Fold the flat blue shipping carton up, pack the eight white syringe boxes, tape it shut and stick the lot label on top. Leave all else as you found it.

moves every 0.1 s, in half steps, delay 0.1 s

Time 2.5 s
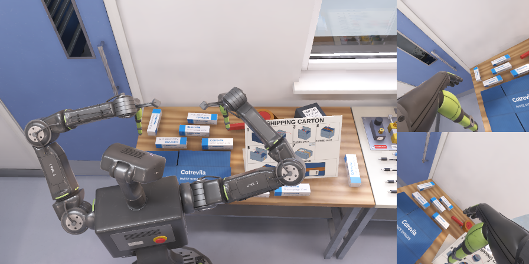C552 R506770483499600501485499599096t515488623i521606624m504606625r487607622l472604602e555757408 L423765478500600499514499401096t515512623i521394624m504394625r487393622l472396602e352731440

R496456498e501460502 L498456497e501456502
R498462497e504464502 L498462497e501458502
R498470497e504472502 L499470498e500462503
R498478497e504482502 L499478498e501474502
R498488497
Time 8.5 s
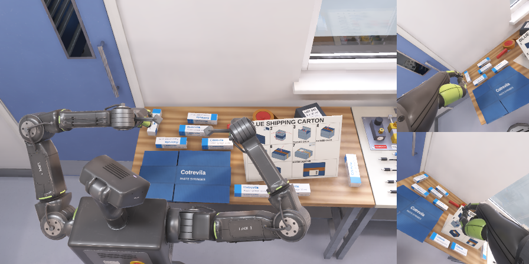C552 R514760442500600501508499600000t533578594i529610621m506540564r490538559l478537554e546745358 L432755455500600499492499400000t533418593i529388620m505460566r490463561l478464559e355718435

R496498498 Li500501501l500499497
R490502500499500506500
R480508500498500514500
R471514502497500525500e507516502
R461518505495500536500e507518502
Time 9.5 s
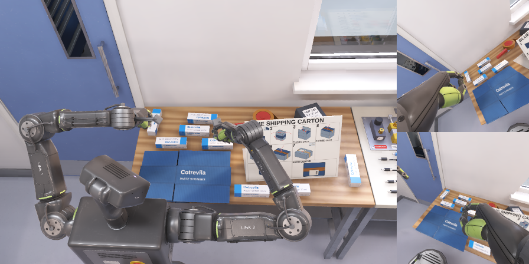C552 R494766444444583491505514599000t533578594i529610621m506540564r490538559l478537554e549752360 L432755455500600499492499400000t533422595i529390621m505460564r490462559l478462555e355718435

R431480512469512589500e513548518
R441468518461516595500e512550519
R453460528455518600500e510552520
R469456539446520601500e508552524
R487460552436520604500e506552528
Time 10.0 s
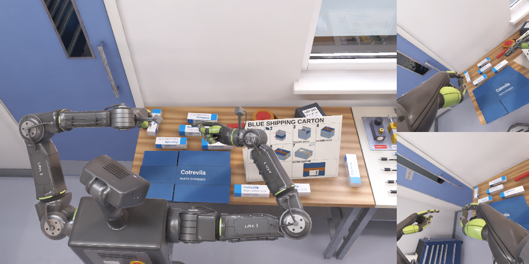C552 R477755450401504487490547588000t533578594i529610621m506540564r490538559l478537554e552764365 L432755455500600499492499400000t533422595i529390621m505460564r490462559l478462555e355718435

R504474568429520605500e503550528
R518496579420518603500e503552530
R527524588412516602500e500550533
R527552592407514596500e497546532
R519584588401512591500e494548532
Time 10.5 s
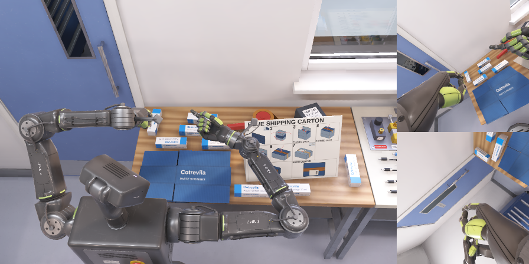C552 R483752473442426534441566545000t533578594i529610621m506540564r490538559l478537554e553779373 L432755455500600499492499400000t533422595i529390621m505460564r490462559l478462555e355718435

R507614578399510585500e491548532
R490638563398508578500e490544533
R474652545399504572500e490540530
R457660523398502565500
R444656500402500557500
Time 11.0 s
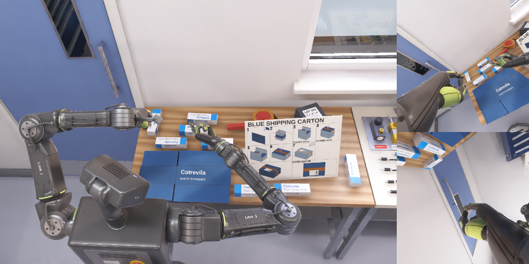C552 R484789494493469595403525501000t533578594i529610621m506540564r490538559l478537554e550792383 L432755455499600499492499400000t533422595i529390621m505460564r490462559l478462555e355718435

R433648478406498549500
R430632460413498541500e486524528
R429616446420496533500e485526524
R431602439428496527500e487520522
R440578440440496520500e489514521
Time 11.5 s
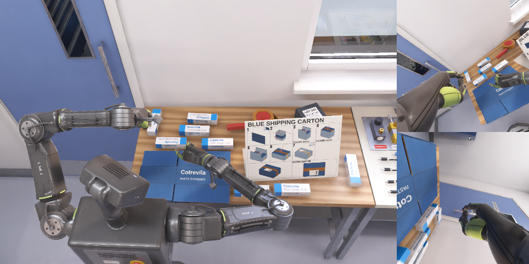C552 R466830485488547588402482496000t533578594i529610621m506540564r490538559l478537554e547800390 L432755455500600499492499400000t533422595i529390621m505460564r490462559l478462555e355718435

R448560444449496516500
R459544453458496511500
R469528463470496507500
R479516476481498505500
hold
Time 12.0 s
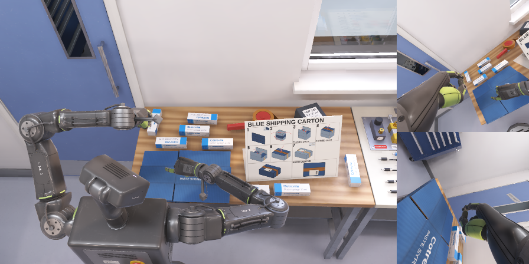C552 R454845472478575563405470503000t533578594i529610621m506540564r490538559l478537554e544804394 L432755455500600499492499400000t533422595i529390621m505460564r490462559l478462555e355718435

hold
R499498498
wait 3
R498496497
R495494496
hold
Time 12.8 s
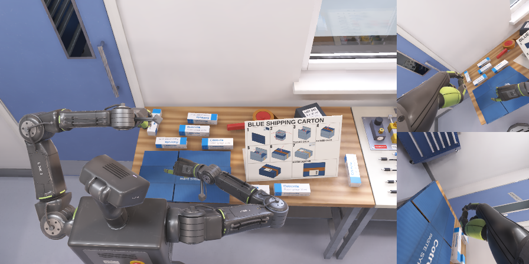C552 R454846472478576561405469504000t533578594i529610621m506540564r490538559l478537554e544804394 L432755455500600499492499400000t533422595i529390621m505460564r490462559l478462555e355718435

hold
hold
R546498498486504488500 L474544512495520504500
R593500497472508476500 L449590526492538509500
R607500499467510473500 L439608532488544511500
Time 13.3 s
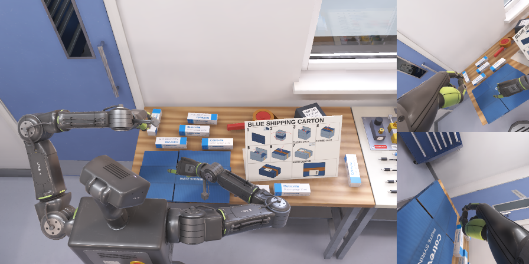C552 R461846471484581556403475508000t533578594i529610621m506540564r490538559l478537554e545802394 L429762457497600497482496402000t533422595i529390621m505460564r490462559l478462555e352721437

R604500498467510473500 L441606532488546511500e429580532
R609498498467512473500 L443606531490546510500e431580522
R612500495467512473500 L443604528490544510500e435582517
R610500496467510473500 L443604528488544511500e440582510
R610502499465510471500 L443606531488546511500e448580504
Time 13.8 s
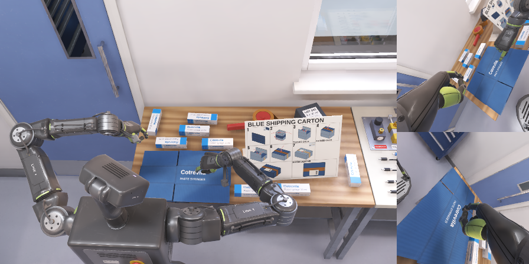C552 R492847470510595528402504521000t533578594i529610621m506540564r490538559l478537554e549791390 L413791465484598490444483419000t533422595i529390621m505460564r490462559l478462555e332743445

R607502499465512471500 L443606531490546510500e454578500
R608502500465512471500 L441608532490546510500e462570496
R607504499465512471500 L442606529490544510500
R600504499468510474500 L443604528490544510500
R562502498479506483500 L443606528490546510500
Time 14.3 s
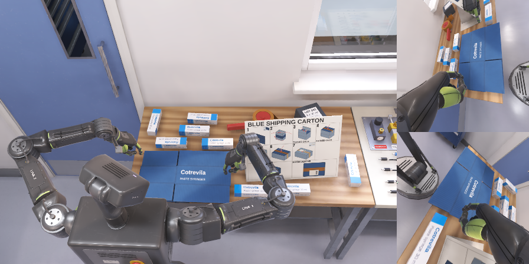C552 R523849469536593495410536524000t533578594i529610621m506540564r490538559l478537554e548789395 L397821474470595490418469451000t533422595i529390621m505460564r490462559l478462555e320763445

R520500497 L443608528491546512500
L443606528491546512500e504544505
L447596526490542510500
L467558515495526506500
L490518503
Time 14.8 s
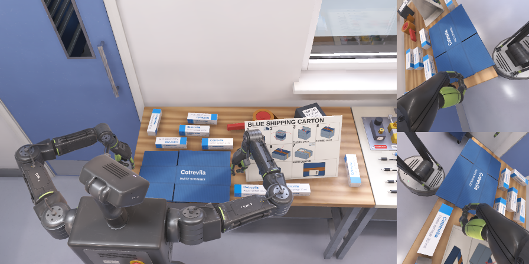C552 R528849468540591489412542523000t533578594i529610621m506540564r490538559l478537554e547790398 L382849482458591495410458490000t533422595i529390621m505460564r490462559l478462555e320777445

L499498498502502499500
hold
L498498497500500500500
R497502500 L498502497
R497526500 L500524497
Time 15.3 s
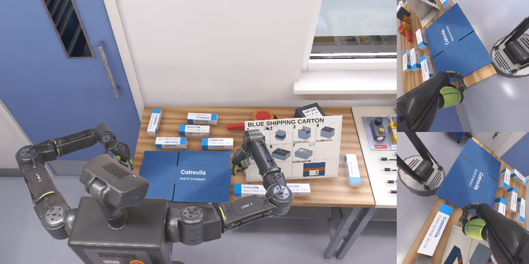C552 R528849468540591489412542523000t533578594i529610621m506540564r490538559l478537554e547790398 L382850482458591496410457492000t533422595i529390621m505460564r490462559l478462555e320778445

R499552498e495510506 L502548496
R500564497 L501560494
R500560497502498499500 L502556496
R498552497 L500546497
R498538497 L498536497
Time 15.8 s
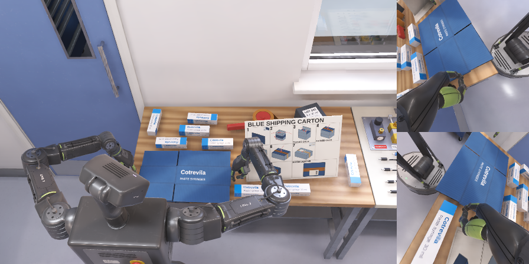C552 R529864468541591489412542522000t533578594i529610621m506540564r490538559l478537554e546793400 L383863481457590496410457492000t533422595i529390621m505460564r490462559l478462555e322784446

R498528497 L498528497
R498520497 L499520498
R502522496 L500512500
L500506500
hold
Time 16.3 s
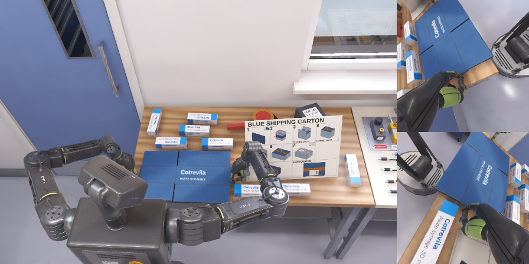C552 R528868469538592491411539523000t533578594i529606622m506540564r490538559l478537554e545795400 L383868481458591496409458492000t533422595i529391622m505460564r490462559l478462555e323788446

Ri499504499
R502516496i499505499
R498510497i499506498 L504502499
R490502497i499507498 L512502499i499498499
R484496499i499508497 L516502501
R481494502i500509497 L514500499i500494498
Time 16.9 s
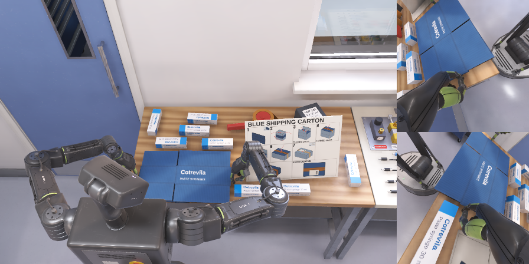C552 R527867469538592490411540523000t533578594i528606623m506540564r490538559l478537554e545795400 L384869481459591496409458492000t533422595i529394623m505460564r490462559l478462555e324788447

R483494501i500506497 L512502496i500493497
R482494499i500507497 L512504496502500499500i500492497
R483494501 L506508495502500486500i500491497e490504493
L499514496502500473500
Ri502511496 L494518495503500468500i501485495
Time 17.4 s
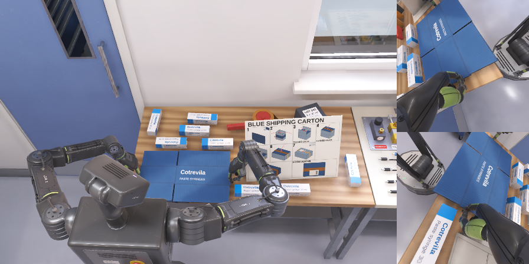C552 R525867469541591489412542523000t533578594i527605623m506540564r490538559l478537554e544795401 L387869481462592496408462492000t533422595i527402624m505460564r490462559l478462555e324789447

R488494501i502512495 L494520495503500468500i501483495
R488492501i503512495 L494522495503500468500i501482494
R488490501 L496522495501500469500i502480493
R488482501i503514494 L504518495501500479500i502479493
R490474500i503515494 L511512494i502478492
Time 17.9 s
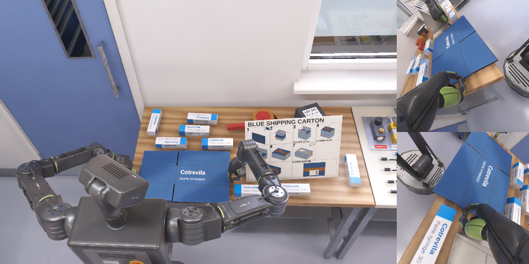C552 R525866469542590489413543523000t533578594i528605623m506540564r490538559l478537554e544795401 L385873481489599499401489491000t533422595i527401624m505460564r490462559l478462555e313795437

R491470502 L516508495500500497500i502479492
R491468502i503516493 L522508493i502479492
R491468502i503520491 L527510492500500497500i503478491
R490470500 L531512491499500496500i503477491
R487478500i503523490 Li504474488
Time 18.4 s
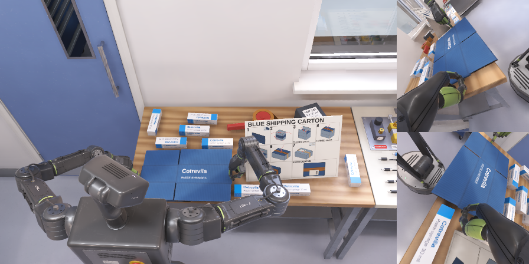C552 R526860469543590489413544523000t533578594i528601624m506540564r490538559l478537554e545793401 L387874481499600500400499491000t533422595i527399624m505460564r490462559l478462555e313798436

Ri503524489 Li504471487
Ri503526488 L517510492i505469486
Ri504528487 Li505469486
Ri504529486 Li504468484
Ri504530486 Li504467482
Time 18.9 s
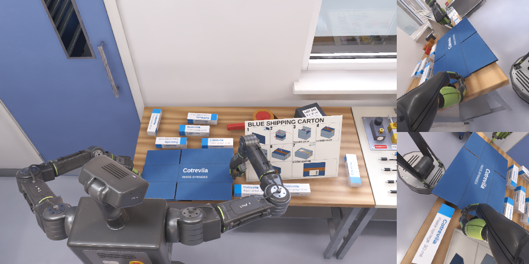C552 R527858468543590489413544523000t533578594i527600624m506540564r490538559l478537554e546792400 L388875481501600500400501490000t533422595i528399624m505460564r490462559l478462555e313799436

Ri504531485 Li505466482
Ri504532484
Ri504531483 Li504469483
R478494504i505532482 L520512490501500494500i504468483
R476490505i505533482 L520518490502502483500
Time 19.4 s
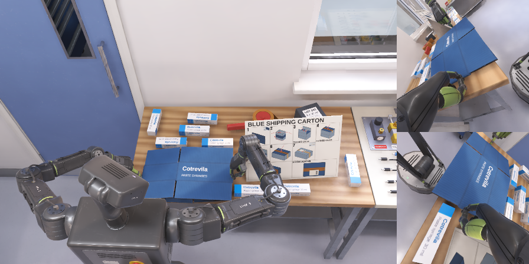C552 R527858468543589489413545523000t533578594i528603624m506540564r490538559l478537554e546792400 L388875481501600500400501490000t533422595i528397623m505460564r490462559l478462555e313799436

R474486505i505531483 L522520489501502482500i505467482
R471484505i504532483 L526518491501502482500
R470484503i505534480 L528516491500500487500
R470486503i504533482 L530514490500500493500
R470490503i504534481 L530512490i505468481
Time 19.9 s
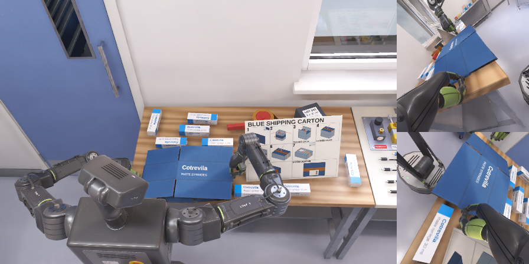C552 R526855469544589489414545523000t533578594i528601624m506540564r490538559l478537554e546792400 L388877481517599502402517490000t533422595i528397625m505460564r490462559l478462555e311806430

hold
R475498504 Li504468482
R477498503500500507500
Ri504534481 Li504469483
R481494502 L517510489i504469483
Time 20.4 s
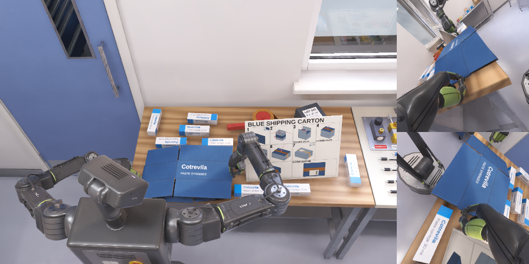C552 R525854469543590489413545523000t533578594i527599626m506540564r490538559l478537554e546791400 L389878482520598502403521490000t533422595i528399625m505460564r490462559l478462555e311807430

R487486502i504533483 L501510492e502494506
R485474504 L498508494i504472485
R479462506i505533482 L503502498i504474485
R470452510i504531482 L508496501i504477486
R464446512 L512494506501502504500
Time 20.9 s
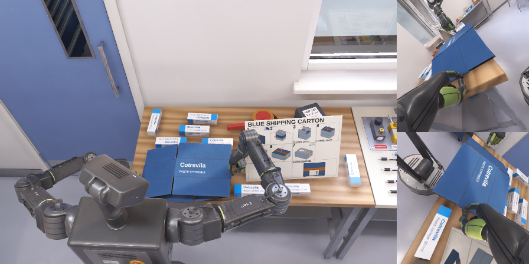C552 R526850469542590489413544523000t533578594i528606623m506540564r490538559l478537554e546790400 L386879481520598502402520490000t533422595i528389621m505460564r490462559l478462555e311806429

R455446517 L517490509499502508500i503480487
R449448519e489486531 L520486513498500514500i502480487
R442452519i501525484 L522484513498500517500i501479487
R439458519 L524484512498500517500i500480488
R433470518i500525485 L524482512501498514500
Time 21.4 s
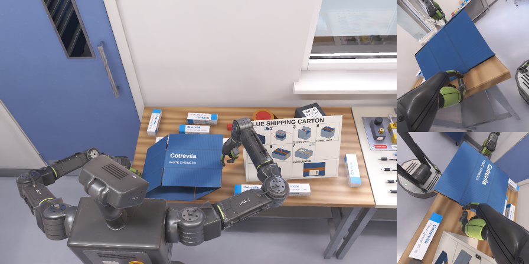C552 R517834473541591489412542523000t533578594i531612620m506540564r490538559l478537554e544786406 L386878484510599500401510491000t533422595i531388619m505460564r490462559l478462555e313803433

R428482517i500526484 L523480510500498510500i499480489
R424492515i498524485 L523478507500496500500i499480489
R430482510i499507494 L507484500501492492500i499493495
R427480503i499499501 L503486490504486482500i499496497
R424482500i500499501 L499488486505484476500i500498499
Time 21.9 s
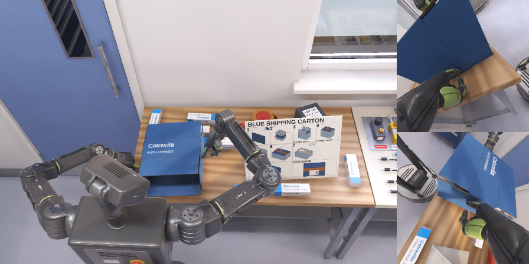C552 R499828478540591489412542522000t533578594i530632609m506540564r490538559l478537554e538786416 L390874487506600500401506489000t533422595i530373612m505460564r490462559l478462555e315800436

R427488500i500494504 L495486486505484474500i500500501
R428496502500500497500i501499500e468500537 L492486489505486471500i501501501
R428502505498500494500i501496502e460498543 L486486491507486470500i501501501
R428506507497500490500i501497502e447496553 L481488492507486470500i502501501
R426512509496500485500i500496502 L475492494508486471500i502501501
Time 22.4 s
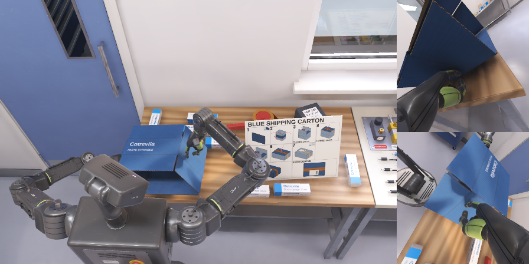C552 R480827479543590489413544522000t533578594i530624614m506540564r490538559l478537554e529786427 L389871484529595508408530476000t533422595i529378616m505460564r490462559l478462555e307805425

R426518506497500482500i500497502 L470498493510486470500i501503502
R430522503497500482500i500497501 L465502494510486470500i501504502
R432528504498500484500i500497501 L464506495511488472500i500504501
R442534504497500490500i500496502 L462504499510492480500i500502501e506540455
R456536501499500496500i500497501 L460502500504496489500e507526470
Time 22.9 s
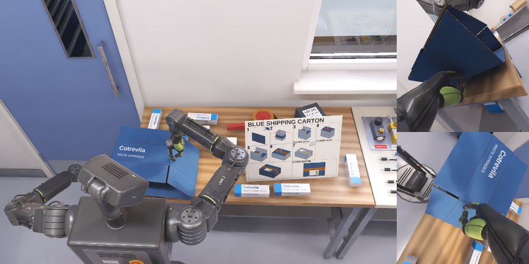C552 R460832481556581485421558520000t533578594i529614619m506540564r490538559l478537554e512787440 L381871484552583521423556468000t533422595i530387621m505460564r490462559l478462555e303816409

R473530501i500501500 L476498501i501498499e506514485
R490520497i501507498 L491494502i501497498e504510495
R498514497i501511497 L500496500e505510496
Ri501512497 L500496500i501496498e505508496
R522490496500500500500i501514496 L503490498i501494497
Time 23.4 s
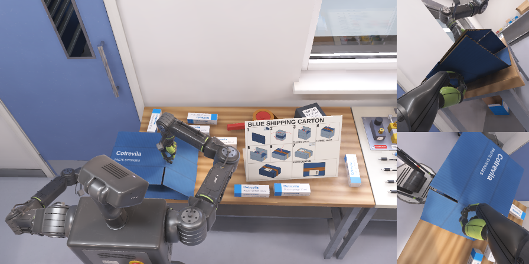C552 R453837482557581485422559520000t533578594i527598625m506540564r490538559l478537554e505789443 L374871484555580524427560468000t533422595i529394623m505460564r490462559l478462555e304820404

R552464493501500504500i502515496 L509482498i501493497
R580452489504500515500i502513495 L515474496499500506500i501493497
R595458486507500525500i501511495 L518472494496500511500i500496498
R602472485509500531500i501508496 L514470495495500516500
R600484486508500534500i500498501 L508472497493500520500i499501501
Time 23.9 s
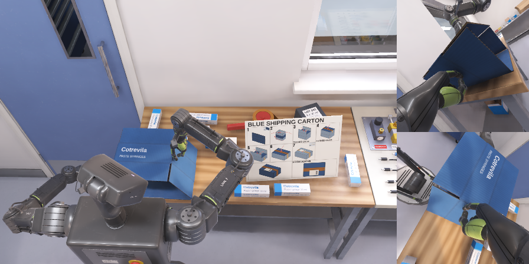C552 R467829480548587488416550522000t533578594i529615619m506540564r490538559l478537554e520788434 L376867484552582522425557467000t533422595i530388620m505460564r490462559l478462555e302817405

R602496488508500534500i499493503 L503468498490500523500i500503502
R602508488508500534500i499492503e569504412 L502464499489500526500i500503502
R591524484507500532500 L502464499490500523500i500502501
R579540475508502534500 L502468496490500520500
R565556470508502534500 L504472495492502519500
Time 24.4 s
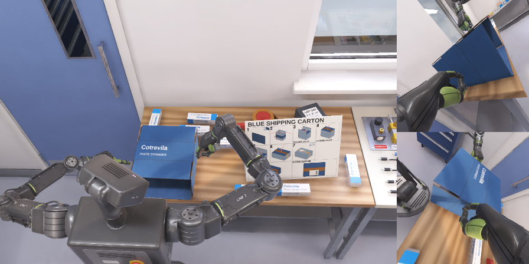C552 R493831477519598495405519524000t533578594i529610621m506540564r490538559l478537554e541790411 L377859483534593515415537463000t533422595i529390621m505460564r490462559l478462555e298803412

R554562469510500533500 L503472498493500518500
R537570469510500533500 L504472499492500516500
R523574470509500531500 L503474498492500516500
R511554479507500522500 L502482499496500511500
R504522489 L500492500498500504500
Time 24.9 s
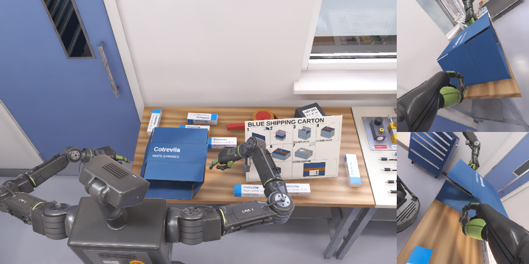C552 R505849470487599504404487525000t533578594i529610621m506540564r490538559l478537554e547795393 L377852483518598507410519461000t533422595i529390621m505460564r490462559l478462555e298797417

hold
hold
hold
R499498498
L499496496
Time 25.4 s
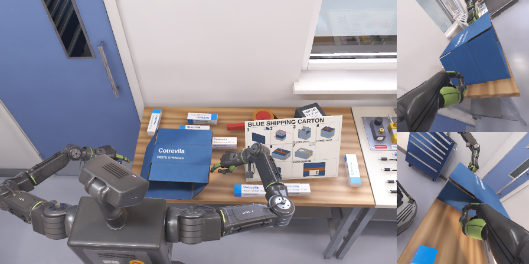C552 R506852469483598505405482525000t533578594i529610621m506540564r490538559l478537554e548796391 L377852483516598506409517461000t533422595i529390621m505460564r490462559l478462555e298796418

hold
hold
hold
hold
Rt500497505i499500501m500500502
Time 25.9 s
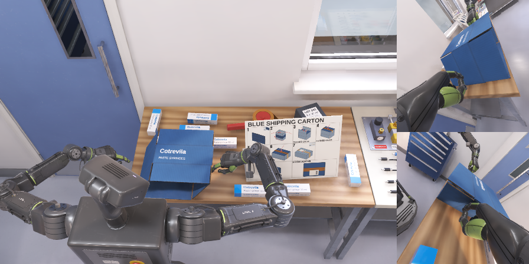C552 R506852469483598505405482525000t533578594i529610621m506540564r490538559l478537554e548796391 L377851483516598506409517461000t533422595i529390621m505460564r490462559l478462555e298796418

Rt498480520i497499502m500497514r500498506l500499502
Rt493452531i495497503m499516546r499499531l501496518
Rt488429525i494496502m499544556r497532559l499511545
Rt486435511m499565542r497567553l493548550
Rt489454498m499551515r498566528l493569527
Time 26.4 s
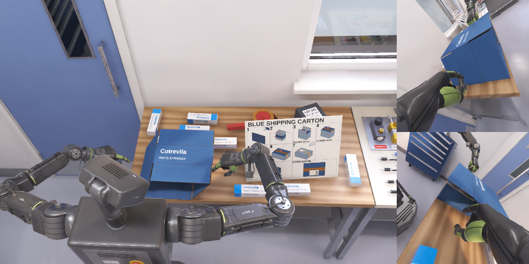C552 R506852469483598505405482525032t527534625i524608624m505553610r490538594l479533577e548796391 L377851483516598506409517461000t533422595i529390621m505460564r490462559l478462555e298796418

Rm500526501l496551503
Rm500509499r500514498l500522494
Rt499497499l500507497
hold
Rl499503498 Lt500501501
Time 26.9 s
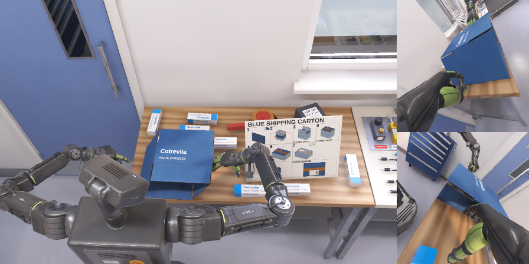C552 R506852469483598505405482525096t516488623i522606624m504606625r487606622l472602603e548796391 L377851483516598506409517461000t533422595i529390621m505460564r490462559l478462555e298796418

Rl500502499 Lt499511513i498501501m500501508r500501502
Lt495536527i495502502m500495533r500504518l502505508
Lt490561529i493503502m499469554r497482553l500499534
Lt487568517i494504502m498436549r497447559l496469552
Lt487552504m499441526r497435540l491437539
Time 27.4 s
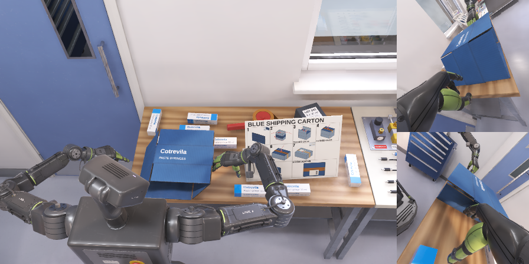C552 R506852469483598505405482525096t515488623i522606624m504606625r487607622l472604602e548796391 L377851483516598506409517461017t529455621i524392623m505455599r490466583l480468567e298796418

Lt491533496r500453511l492438513
Lt495516496m500487499r501480499l499465496
Lr500488498l501485494
Lm500498500
Ll500496498
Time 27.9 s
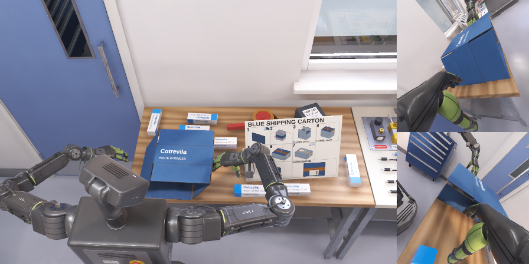C552 R506852469483598505405482525096t515488623i522606624m504606625r487607622l472605602e548796391 L377851483516598506409517461096t515512623i521394624m504394625r488396622l472398603e298796418

hold
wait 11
Le502508499
Le504520495
Le506530491
Le507530492
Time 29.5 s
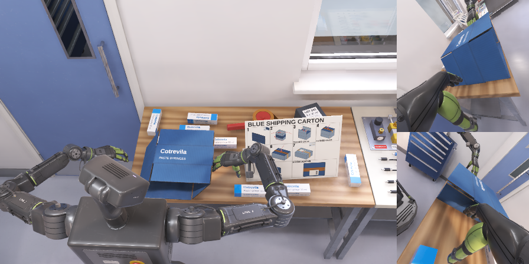C552 R506852469483598505405482525096t515488623i522606624m504606625r487607622l472605602e548796391 L377851483516598506409517461096t515512623i521394624m504394625r488393622l472396602e298798417

hold
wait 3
L498498497
hold
hold
Re494518502
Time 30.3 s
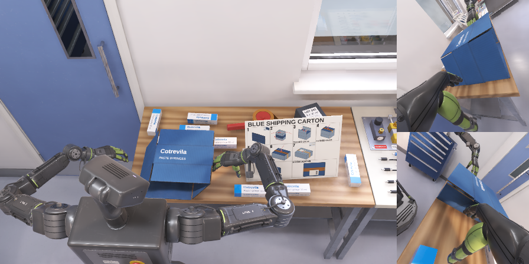C552 R506852469483598505405482525096t515488623i522606624m504606625r487607622l472605602e548796391 L377851482516598506409517461096t515512623i521394624m504394625r488393622l472396602e299801416

Re492528499
R498500497498500501500e490530500
R497498500e487534500
Re486536501
Re484536499
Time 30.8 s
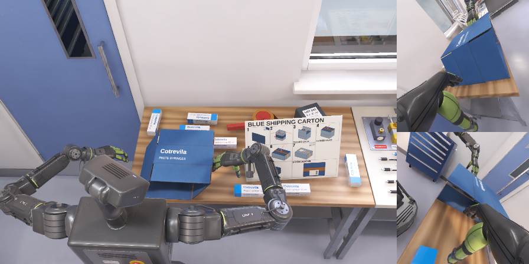C552 R505852469483598504405482525096t515488623i522606624m504606625r487607622l472605602e545803390 L377851482516599506409517461096t515512623i521394624m504394625r488393622l472396602e299801416

Re483538501
Re486530501
hold
hold
hold
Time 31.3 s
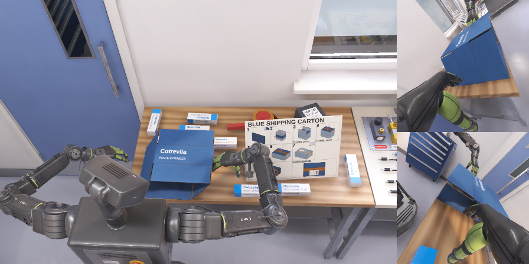C552 R505852469482598504405482525096t515488623i522606624m504606625r487607622l472605602e542810390 L377851482516598506409517461096t515512623i521394624m504394625r488393622l472396602e299801416

hold
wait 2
R499498483487512510500t500513501i499485501m500491500r500491500l500493504 L508498504483488488500t500485501i500509501m500510500r500510500l500507504
R501498469474524522500t500516501i499483501m500488500r500488500l500491505 L517498509468476474500t500482501i500512501m500512500r500512500l500509505
R502500463468528527500t500514501i500486501m500488500r500489500l500491504 L522500509460472467500t500484501i500513500m500512500r500511500l500509504
R502500463466530528500t499512500i500487500m500488500r500489500l501490504 L522500509460472467500t500486500i500511500m500512500r500511500l501510504
